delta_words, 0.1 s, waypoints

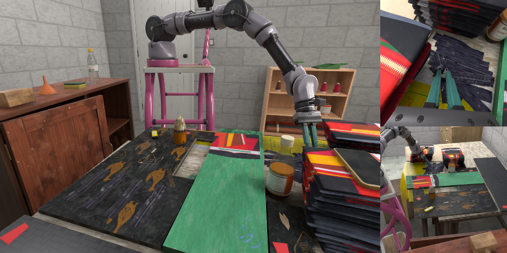R 430 326 630, 3 83 -55, -100 6 3, 11. Camera 381, 0 35 94, 100 0 0

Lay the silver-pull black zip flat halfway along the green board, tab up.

R left 1 up 9 tipaway 0 close 2
